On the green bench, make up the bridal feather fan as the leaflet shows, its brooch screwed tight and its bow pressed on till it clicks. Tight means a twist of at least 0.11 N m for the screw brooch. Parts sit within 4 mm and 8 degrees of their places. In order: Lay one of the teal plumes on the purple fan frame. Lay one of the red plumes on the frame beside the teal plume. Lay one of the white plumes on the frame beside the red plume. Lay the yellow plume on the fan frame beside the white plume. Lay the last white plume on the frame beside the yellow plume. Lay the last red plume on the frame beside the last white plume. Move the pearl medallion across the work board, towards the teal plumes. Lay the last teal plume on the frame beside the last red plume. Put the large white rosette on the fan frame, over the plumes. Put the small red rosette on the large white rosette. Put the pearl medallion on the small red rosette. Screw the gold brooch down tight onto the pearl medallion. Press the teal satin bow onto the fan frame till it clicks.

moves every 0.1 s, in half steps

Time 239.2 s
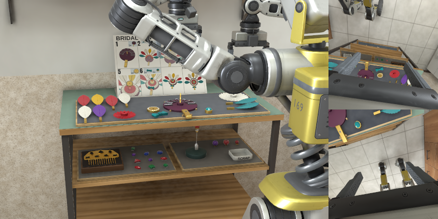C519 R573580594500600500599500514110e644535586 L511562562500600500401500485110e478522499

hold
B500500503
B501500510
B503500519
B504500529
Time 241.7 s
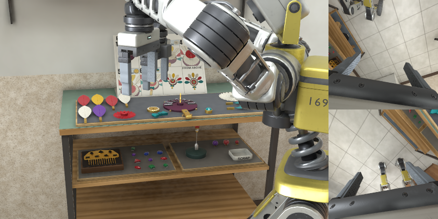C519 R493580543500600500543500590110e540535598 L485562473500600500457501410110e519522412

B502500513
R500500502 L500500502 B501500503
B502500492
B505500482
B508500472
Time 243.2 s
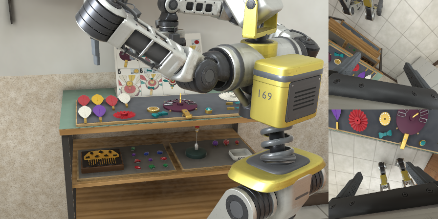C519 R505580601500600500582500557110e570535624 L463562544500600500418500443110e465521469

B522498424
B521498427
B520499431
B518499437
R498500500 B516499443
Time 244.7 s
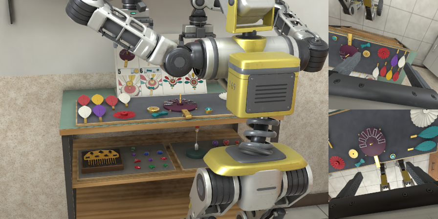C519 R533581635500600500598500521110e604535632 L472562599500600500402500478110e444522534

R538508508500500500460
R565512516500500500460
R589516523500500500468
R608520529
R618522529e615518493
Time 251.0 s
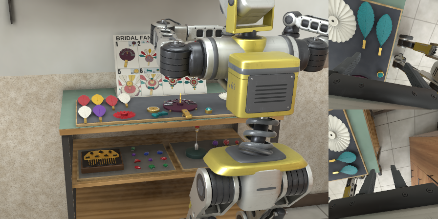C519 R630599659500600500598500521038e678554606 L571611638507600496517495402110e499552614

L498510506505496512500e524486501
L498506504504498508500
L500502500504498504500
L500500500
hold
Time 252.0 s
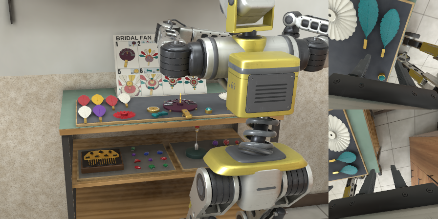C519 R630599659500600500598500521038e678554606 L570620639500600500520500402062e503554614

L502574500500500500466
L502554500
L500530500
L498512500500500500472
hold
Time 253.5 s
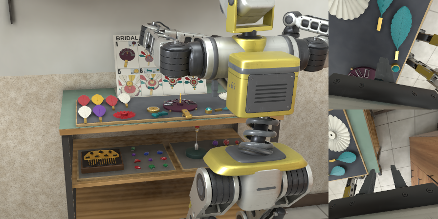C519 R630599659500600500598500521038e678554606 L549622645500600500520500402000e486555611

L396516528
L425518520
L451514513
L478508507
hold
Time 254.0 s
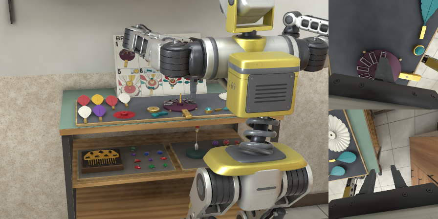C519 R630599659500600500598500521038e678554606 L531625650500600499520499402000e475557607

L500500500
hold
L502500498500500500528
L515500491500498500500
L531498482502494500500
L554496467502490500500
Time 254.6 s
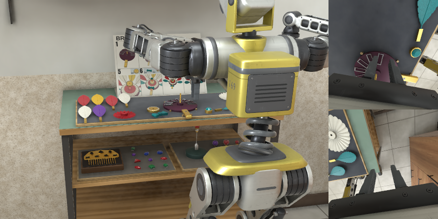C519 R630599659500600500598500521038e678554606 L534625648500600500522500402028e476557607

L573496452500486500500
L581496447500484500500e549490519
L579496449500484500500e549490517
L560496462498488500500e539494512
L539498476498492498500
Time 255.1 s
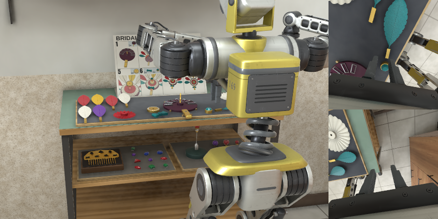C519 R630599659500600500598500521038e678554606 L554624635499600500535500406028e487555611

L519500489
L506500496500500500500
hold
hold
L500514502500498500500
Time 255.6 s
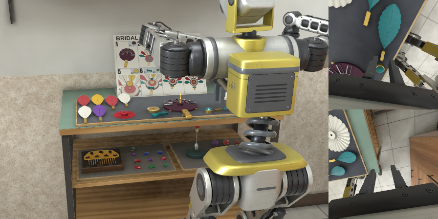C519 R630599659500600500598500521038e678554606 L557624634500600500536500407028e489555612

L500530502
L502538502500498500500
L502538502
L500524502
L500510500
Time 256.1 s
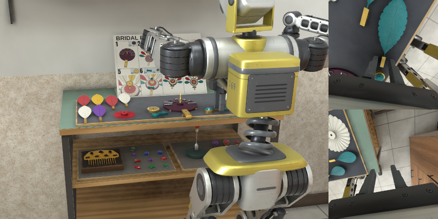C519 R630599659500600500598500521038e678554606 L557632634500600500538500407028e490559612

hold
L500502500
L500500500500500500472
hold
hold
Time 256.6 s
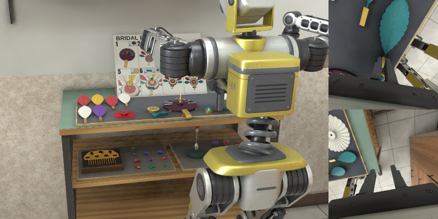C519 R630599659500600500598500521038e678554606 L557633634500600500538500407008e490560612

hold
L500498500
L500486500
L496470502
L481454511500504500500
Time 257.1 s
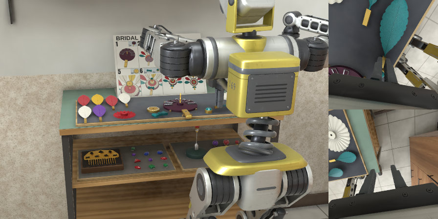C519 R630599659500600500598500521038e678554606 L556628634500600500537500407007e490558612

L465448522500508500500
L436464538500514500500
L415486551500518500500
L415504551500518500500
L429516544500516500500
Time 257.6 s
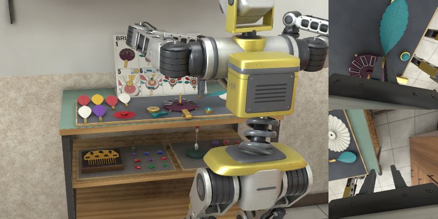C519 R630599659500600500598500521038e678554606 L537623646500600500523500403007e478555608

L450518531500510500500
L469514518500506500500
L483508509
hold
hold
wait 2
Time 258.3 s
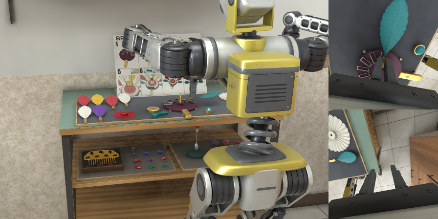C519 R630599659500600500598500521038e678554606 L531625650500600500520500402007e474557607

L502510500
L502522500
L502524502
L502520502502500500500
L500514500
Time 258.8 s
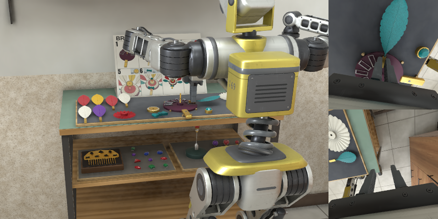C519 R630599659500600500598500521038e678554606 L531630650500600500520500402007e475559607

L500506498500500500510
L500502500500500500508
hold
L500500500
L500496500
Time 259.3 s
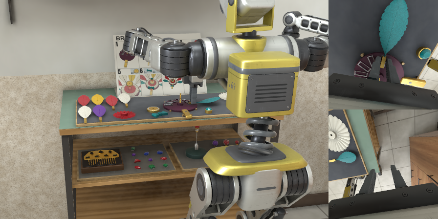C519 R630599659500600500598500521038e678554606 L531631650500600501519501402015e475560607

L500480500
L496458500500498500500
L478436497500488500500
L452424493500472500500
L413448487498450500500e437466456
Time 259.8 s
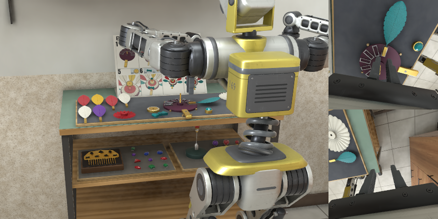C519 R630599659500600500598500521038e678554606 L526618649500600501530501405015e470553604

L381482481498430500513e421482441
L367500480500422500500e418496431
L365504480500420500500e424500425
L365510480498422500500
L365512480498426500500
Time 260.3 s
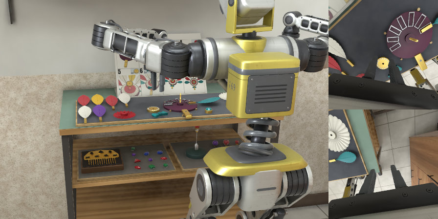C519 R630599659500600500598500521038e678555606 L491616644500600500585500448028e449551585

L365518480500428502500
L369524480500432502500
L377528483500438500500
L389528483500446500500e480510461
L417522487500460500500
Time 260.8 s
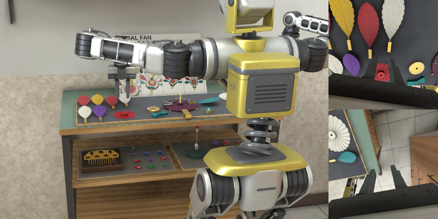C519 R630599659500600500598500521038e678554606 L456623638500600500600500507028e439556569

L448512493500474500500
L474506496500488502500
hold
L500500500
hold
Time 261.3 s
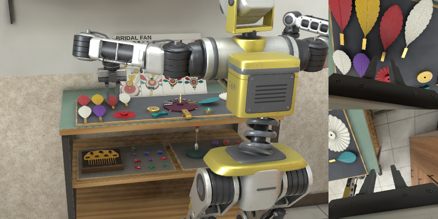C519 R630599659500600500598500521038e678554606 L449625637500600500598500519028e438556567

L500502500
L500514502
L502528502
L502536500
L500536500
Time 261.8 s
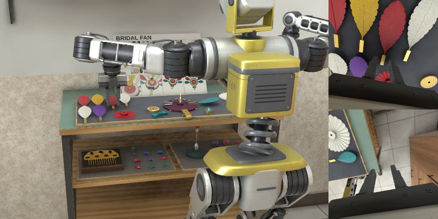C519 R630599659500600500598500521038e678554606 L449631638500600500598500519028e439558568

L500524500
L500510500500500500472
hold
hold
hold
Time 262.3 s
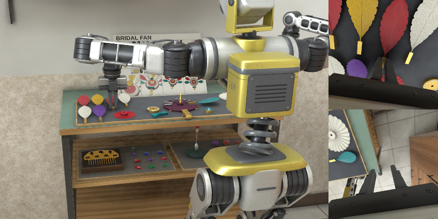C519 R630599659500600500598500521038e678554606 L449633638500600500598500519007e439559568

L500496500
L500482500
L502462500
L510434503500504500500
L526416506498510500500
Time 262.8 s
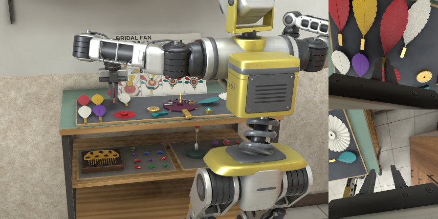C519 R630599659500600500598500521038e678554606 L450625638500600501598500518007e439557567

L565432516498524500500e513472525
L603462524500538500500e521476543
L621484527500546500500e531482558
L624496530500548500500
L626500530500548500500
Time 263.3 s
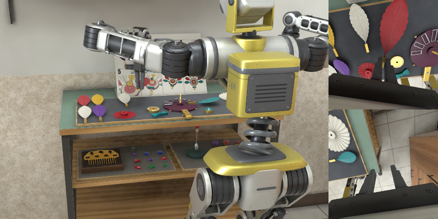C519 R630599659500600500598500521038e678554606 L480614645499600500598501478007e445551579

L627502528500548498500
L625500528500546498500
L624500530500546498500
L624500530500548500500
L621504527500546500500e584498563
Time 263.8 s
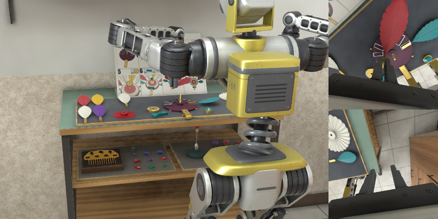C519 R630599659500600500598500521038e678554606 L514615653500600499578500437007e463551599

L603524524502538500500
L575546519502528498500
L539552510500516498500
L512542503
L500524500
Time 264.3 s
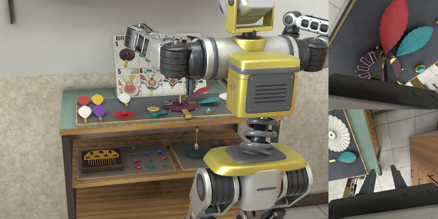C519 R630599659500600500598500521038e678554606 L528625656500600500565500424007e476556608

hold
hold
hold
L500510502
L498522502
L498524502
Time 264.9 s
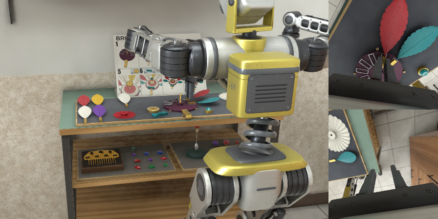C519 R630599659500600500598500521038e678554606 L528629656500600500566500425007e477558608

L500518502
L502512500
L500508498500500500510
L500502500500500500508
L500500500
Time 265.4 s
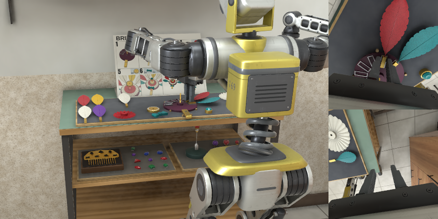C519 R630599659500600500598500521038e678554606 L528631656500600500566500425015e477560608

hold
L500498500
L500484500
L498464500
L488438493500496500500
L473424486500492500500
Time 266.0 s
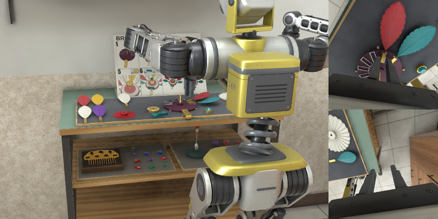C519 R630599659500600500598500521038e678554606 L527623656500600500567500425015e475556607

L438444466500480500500
L407476448500470500513
L391496441500466500500
L389500441500466500500e413494419
L389500441498466500500e423492413
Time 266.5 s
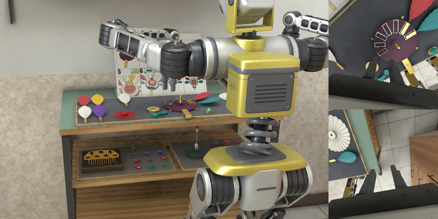C519 R630599659500600500598500521038e678554606 L503615643500600501584500445028e454551590

L389502439498464500500
L389504439498464500500
L389504441500466502500
L391506441500468502500
L389510441498470500500
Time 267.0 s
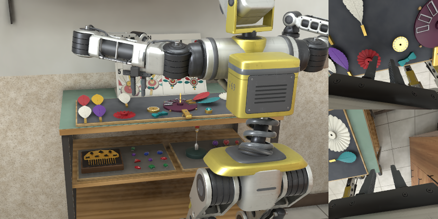C519 R630599659500600500598500521038e678554606 L472616626500600501597500475028e437553563

L389514441498470500500
L391518441500470500500
L391520441500470502500
L393522443500472502500
L401522448500476500500
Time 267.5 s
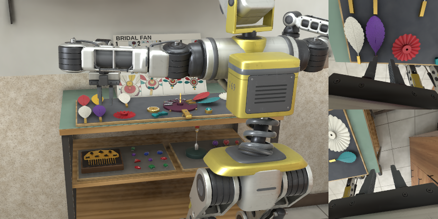C519 R630599659500600500598500521038e678555606 L442621610500600501600500504028e433559538

L413520453500478500500
L436514466500484502500
L459508480498490502500
L481504491
L494502498500498500500
